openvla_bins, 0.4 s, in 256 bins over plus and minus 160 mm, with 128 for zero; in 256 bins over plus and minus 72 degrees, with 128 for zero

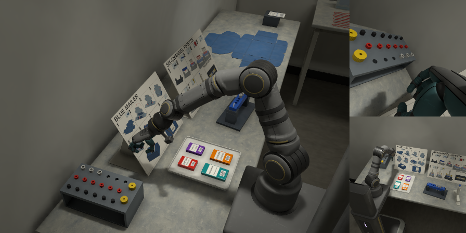R -118 132 1181, -2 77 63, -100 -1 -3, 13, tips 15 21 91, 14 57 92, 5 37 62. Base. Camera 991, 2 -78 -63

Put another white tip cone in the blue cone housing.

58 149 116 128 120 120 40 128 128 128 128 128 128 128 128 128 128 128 128
